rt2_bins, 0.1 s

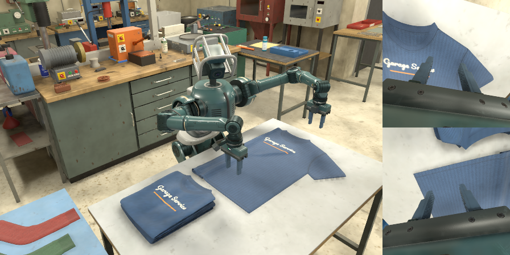R 504 -300 954, 1 0 -100, -100 0 -1, 53. L 500 309 951, 0 0 -100, 100 0 0, 54. Base. Camera 1242 -1051 1724, -71 52 -48, 61 79 -4

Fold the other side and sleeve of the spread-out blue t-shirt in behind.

0 130 127 116 128 128 128 124 129 129 116 128 128 128 124 128 128 128
